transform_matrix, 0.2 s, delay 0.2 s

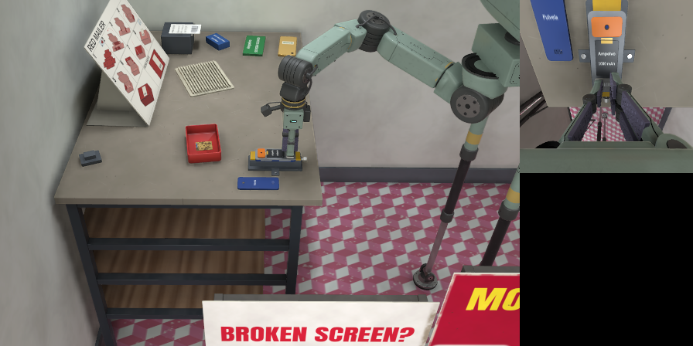R 742 -8 60, 1 0 -100, -14 -99 0, 11. Base. Camera 1021 1233 1034, -12 -76 -64, -99 14 1
matrix: 0.990 -0.139 0.005 0.742 -0.139 -0.990 0.001 -0.008 0.005 -0.002 -1.000 0.060; gripper: 0.011
base: 0.000 0.000 0.000

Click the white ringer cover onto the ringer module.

matrix: 0.990 -0.140 -0.003 0.742 -0.140 -0.990 0.002 -0.007 -0.003 -0.002 -1.000 0.050
